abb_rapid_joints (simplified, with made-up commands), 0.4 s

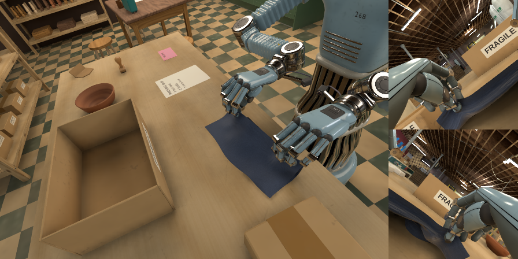R joints 68 25 -69 108 -12 -86 83, 605 92 53, 50 6 -87, 86 10 50, 0, tips 17 76 126, 26 90 127, 7 90 127, -11 90 122, -28 93 106. L joints 13 53 -8 127 -1 -55 55, 586 290 55, 50 6 -87, -86 -10 -50, 0, tips 16 -78 127, 26 -91 128, 7 -93 128, -11 -90 122, -28 -93 106. Torso joints 340. Camera 828 496 481, -14 -68 -72, -91 38 -18
T_ROB_R: MoveAbsJ [68.1,25.5,-68.8,107.9,-12.2,-86.3,83.4], v10, fine, tool0;
T_ROB_R: g_MoveTo 0.0;
T_ROB_R: Set_thumb [16.7,75.8,125.6];
T_ROB_R: Set_index [25.8,89.9,127.1];
T_ROB_R: Set_middle [6.9,90.0,127.1];
T_ROB_R: Set_ring [-11.1,90.3,122.4];
T_ROB_R: Set_little [-27.9,92.8,106.2];
T_ROB_L: MoveAbsJ [13.0,53.0,-8.2,126.6,-0.7,-55.0,55.3], v10, fine, tool0;
T_ROB_L: g_MoveTo 0.0;
T_ROB_L: Set_thumb [15.5,-78.1,126.6];
T_ROB_L: Set_index [25.8,-91.4,127.9];
T_ROB_L: Set_middle [7.1,-92.6,127.7];
T_ROB_L: Set_ring [-11.0,-90.3,122.4];
T_ROB_L: Set_little [-28.0,-93.3,106.0];
Set_torso [339.9];

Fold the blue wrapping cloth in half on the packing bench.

T_ROB_R: MoveAbsJ [65.7,25.2,-71.1,109.3,-13.6,-87.7,84.9], v100, fine, tool0;
T_ROB_R: Set_thumb [17.1,84.6,123.1];
T_ROB_R: Set_index [23.8,84.2,125.1];
T_ROB_R: Set_middle [6.4,86.7,126.0];
T_ROB_R: Set_ring [-11.1,91.0,122.5];
T_ROB_R: Set_little [-27.8,93.0,106.1];
T_ROB_L: MoveAbsJ [8.7,51.5,-8.6,127.7,-3.0,-53.8,55.7], v100, fine, tool0;
T_ROB_L: Set_thumb [16.6,-89.8,122.7];
T_ROB_L: Set_index [23.8,-85.1,125.9];
T_ROB_L: Set_middle [6.3,-86.7,125.8];
T_ROB_L: Set_ring [-11.0,-91.1,122.5];
T_ROB_L: Set_little [-27.9,-93.5,106.0];
